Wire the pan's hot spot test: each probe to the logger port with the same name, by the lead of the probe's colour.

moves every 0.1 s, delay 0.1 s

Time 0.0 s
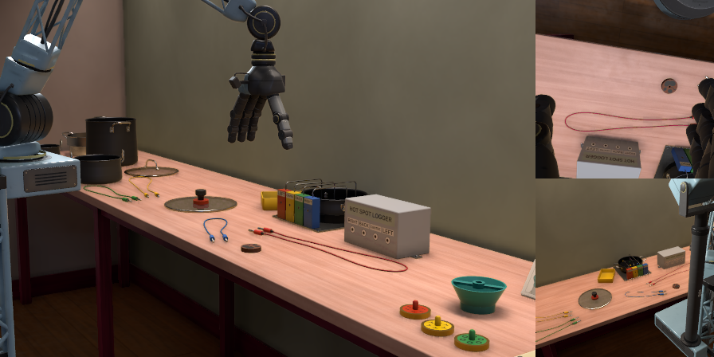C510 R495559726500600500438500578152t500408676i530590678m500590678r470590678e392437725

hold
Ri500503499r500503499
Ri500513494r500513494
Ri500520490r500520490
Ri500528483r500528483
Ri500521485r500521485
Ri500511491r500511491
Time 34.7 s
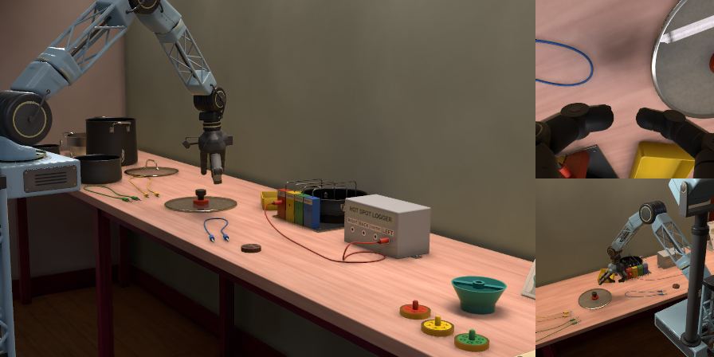C510 R451615887506600505490496599022t500476658i530624657m500522660r470625657e401466814

R454500529500516501500
R454500529500516502500
R454500529500516502500
R454500529500516501500
R454499529500516501500
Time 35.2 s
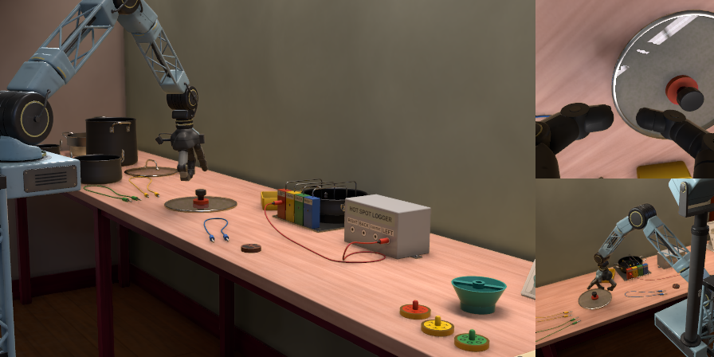C510 R427615903505600502520496598022t500476658i530624657m500522660r470625657e384467826

R454500530501516501500
R454502529501516501500
R454504529500516501500
R454506529501515502500
R455510528501515501500
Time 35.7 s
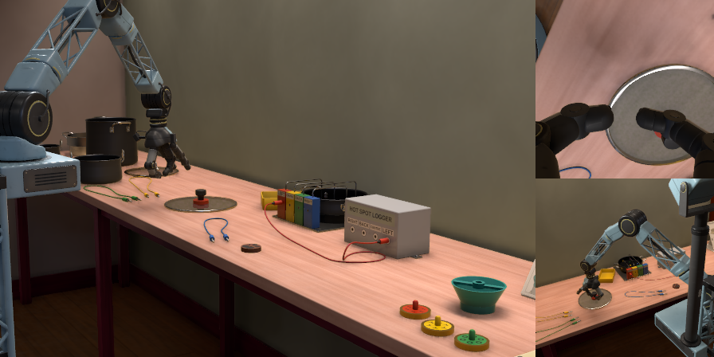C510 R402617919504600502548497587022t500476658i530624657m500522660r470625657e368470837

R456513527501516501500
R456515528501515501500
R460517526501514501500
R464517523501512501500
R471514517501510501500
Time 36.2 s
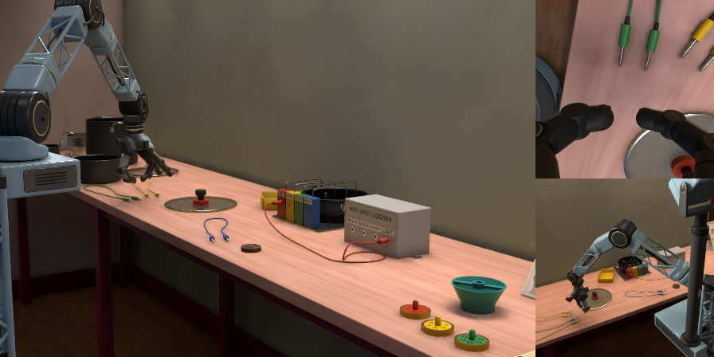C510 R380625932503600502570497571022t500476658i530624657m500522660r470625657e354480847

R480510512501507500500
R490505507
R497502502501501500500
hold
R500499499
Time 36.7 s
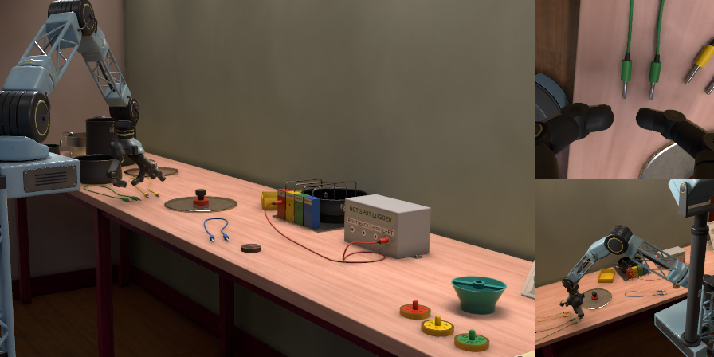C510 R374628936503600502575496566022t500476658i530624657m500522660r470625657e350483849

hold
hold
R497505505
R492511511501501499500
R486519518502503498500
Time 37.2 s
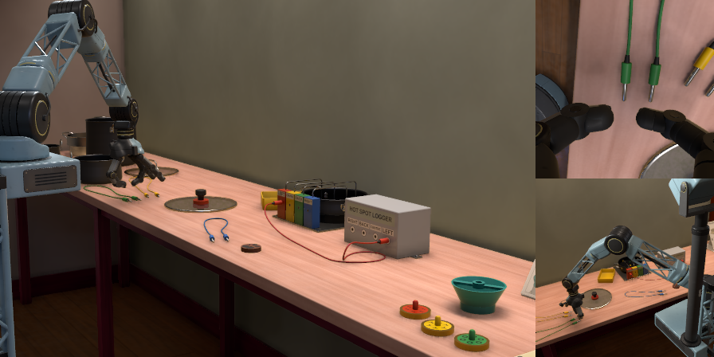C510 R373630938503600503575496566022t500476658i530624657m500522660r470625657e349485851

R483522521503503497500
R489524514502502497500
R494521506
R495513499
R493504495
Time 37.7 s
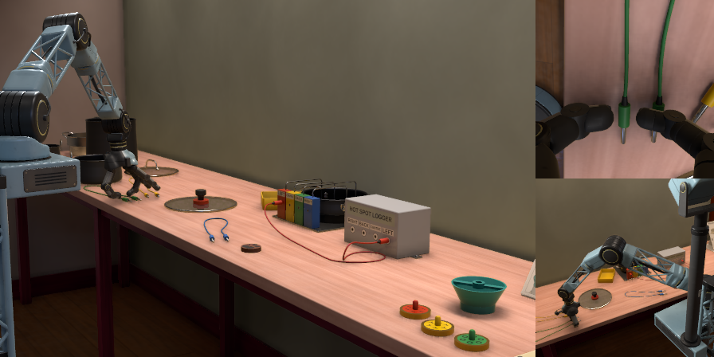C510 R367641944507600505577492563022t500476658i530624657m500522660r470625657e343494856

R491500493
R492500493
R495505495
R498508498
R500507499
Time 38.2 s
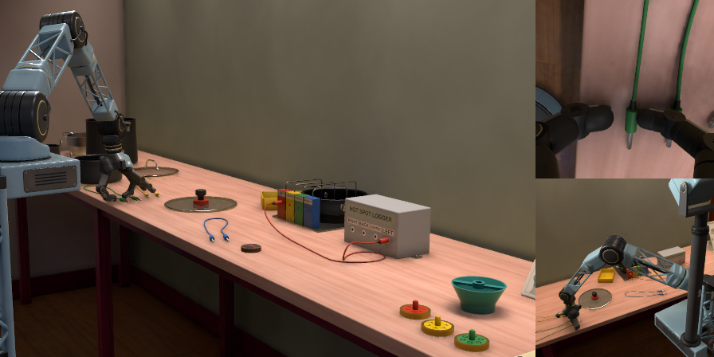C510 R364643941507600505577491563022t500476658i530624657m500522659r470625657e341493856

R500504499
Rm500499501
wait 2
Rt500502500m500501501
Rt500504500
hold
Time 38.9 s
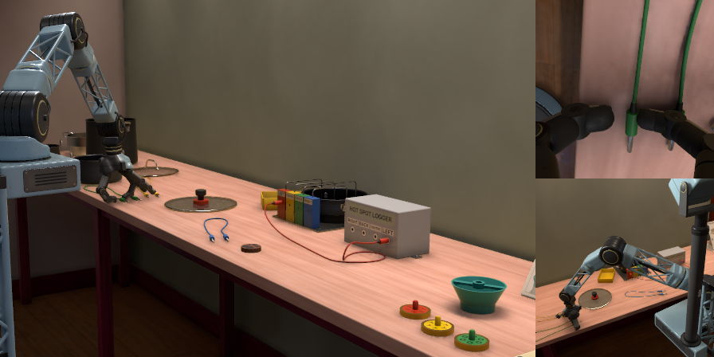C510 R364643941507600506577491563022t500478657i530624657m500523659r470625657e341493856

Rt500504500
Rm500501501
Rt500502501
Rt500502501
Rt500502501
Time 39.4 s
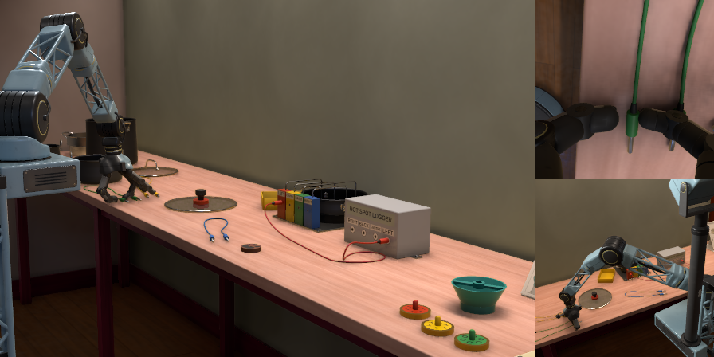C510 R364643941507600505577491563019t500482657i530624657m500525660r470625657e341494856

Rt500502501
Rt500502501
hold
Rt500502501
hold
Rt500502501
hold
Rt500502501
hold
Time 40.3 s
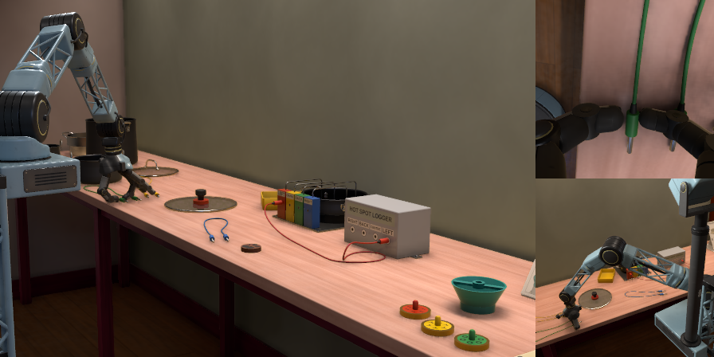C510 R364643941507600505577491563013t500488657i530624657m500525660r470625657e341494856

Rt500502501
hold
Rt500502501
hold
Rt500498500m500498499
Rt500500498i500496504m500493497r500496504
Rt500503497i500493506m500488495r500493506
Rt500506496i500493506m500486494r500493506
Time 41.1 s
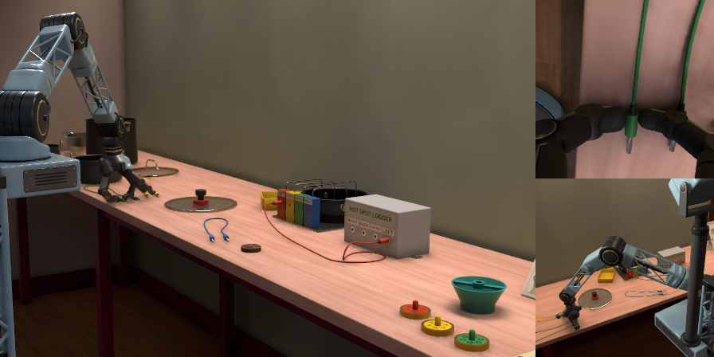C510 R364643941507600505577491563009t500490656i530623658m500522659r470623658e341494856

Ri500492506r500492506
R501498499t500507496i500492506r500492506
R501492499i500492506m500489495r500492506
R505484495i500492506r500492505
R510477489500498501500t500507496i500492505m500488495r500492505
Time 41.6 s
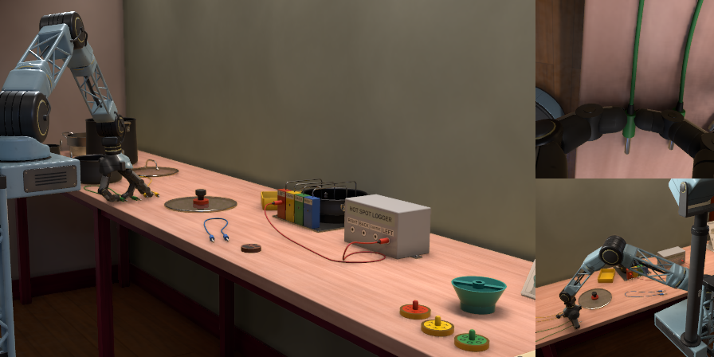C510 R364641941507600506577491563006t500490656i530614666m500520658r470611668e341491855

R518473480500496501500i500492505r500493504
R526472471499494500500i500492505r500492504
R531474466499492500500t500508496i500492505
R534477463499492501500i500493504r500494503
R536480461499492501500r500494502e524472475
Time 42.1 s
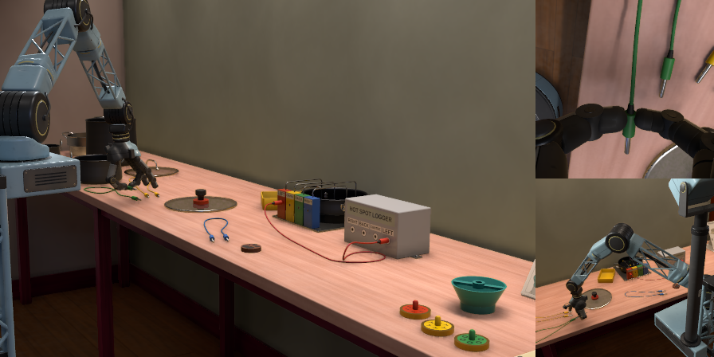C510 R376628927506600506570491571006t500490656i530602673m500520659r470600674e352474844

R535481461499492500500e523473475
R534482461499492500500e524475474
R536483460499492500500i500498501m500487494
R536487459499492501500
R535489459499492501500
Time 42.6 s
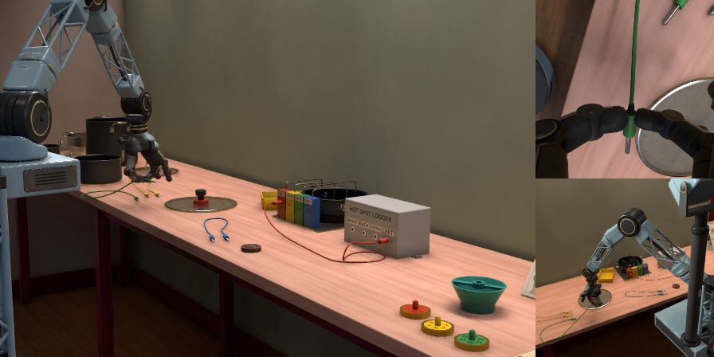C510 R395618907505600507558492581006t500491657i530598675m500520659r470594676e365461829

R536492458499492500500
R535495457499492500500
R535498457499492500500
R535499457499492500500
R535500456499492500500
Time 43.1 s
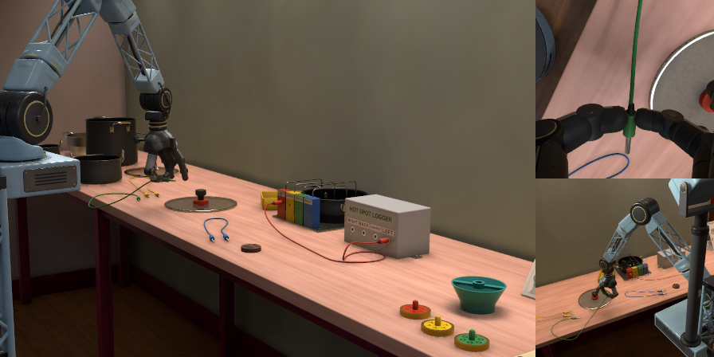C510 R414615884503600507545492589006t500491657i530597676m500520659r470594676e379455815

R534500457499492500500
R535500456499492500500
R535500456499492501500
R535500456499493501500
R535500457500493500500
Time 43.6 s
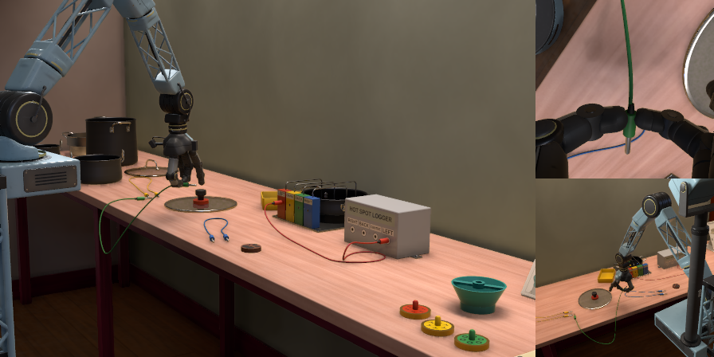C510 R432615861502600506531494595006t500491657i530597676m500520659r470594676e393452801

R534500457500492500500
R534499457499492500500
R535500456499492500500
R535500457499492500500
R535500456500492500500
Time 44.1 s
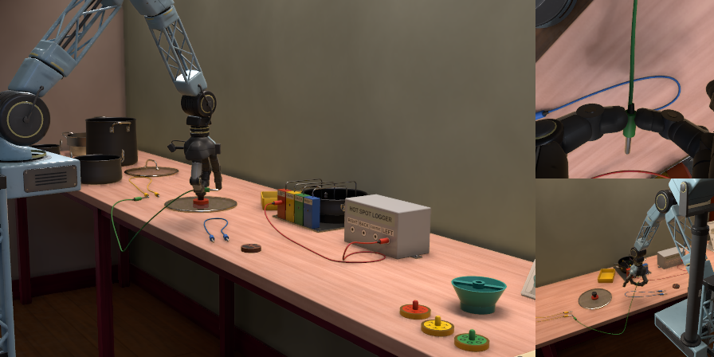C510 R451615838501600506517494598006t500491657i530597676m500520659r470594676e405451785

R535500457500492500500
R535500457499493500500
R535500457499493500500
R534500457499492500500
R534500456500492499500
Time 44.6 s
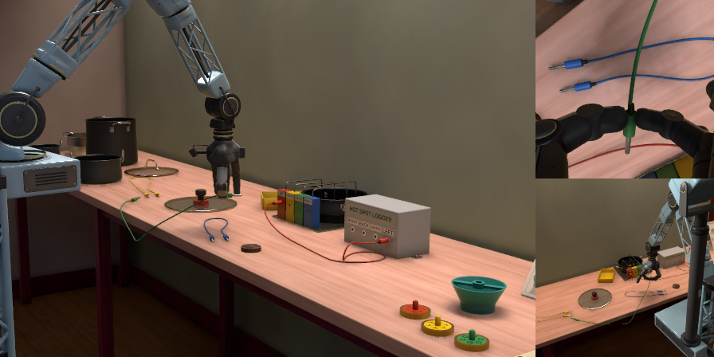C510 R469615815500600505502495600006t500491657i530597676m500520659r470594676e416453768

R534500457500492499500
R534500457499492500500
R535500456499492500500
R534500456500492500500
R534500457500492499500
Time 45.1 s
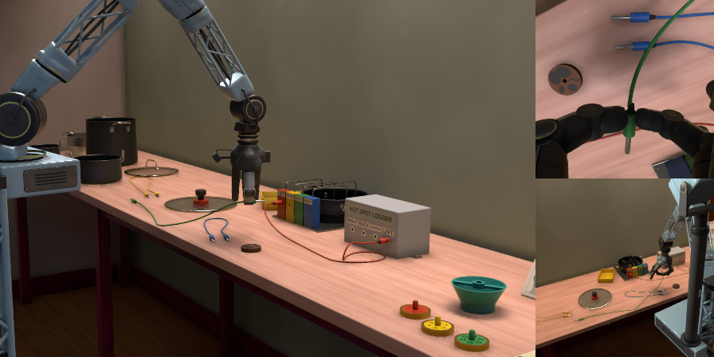C510 R488615792499600505487495599006t500491657i530597676m500520659r470594676e424458752

R534500457499493499500
R536501458499493500500
R537501459499492500500
R540503463500491499500
R543505469500490499500
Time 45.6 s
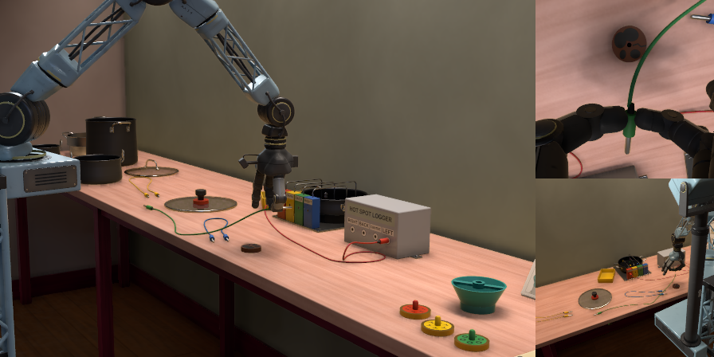C510 R507616770498600504472495596006t500491657i530597676m500520659r470594676e432466737

R548508479499490499500
R551512490499490499500
R552515501499490499500
R551518507499490499500
R547521512499492499500
